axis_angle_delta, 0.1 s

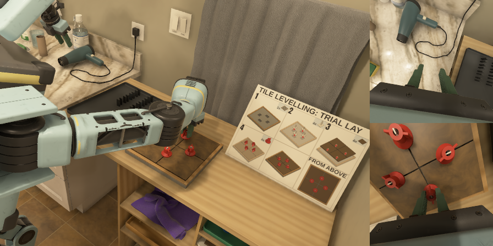R 649 -218 51, -1 0 -100, 9 100 0, 22. L 539 446 217, 41 11 -90, 26 -97 0, 40. Base. Camera -92 -742 752, 66 48 -59, 66 -74 13

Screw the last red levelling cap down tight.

right position: 0.0 0.0 -0.1; rotation: 0.00 0.00 -1.00 27.8; gripper: 0.0
left position: 0.0 0.0 0.0
